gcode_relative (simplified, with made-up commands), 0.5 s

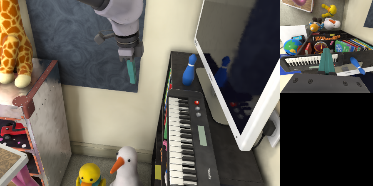R 550 467 167, 12 14 -98, -17 98 12, 0. Camera 765 -138 620, -23 75 -62, 93 35 8

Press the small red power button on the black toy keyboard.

G91 G1 X94.5 Y59.2 Z-21.4 A3.1 B-3.6 C3.7 S0.0
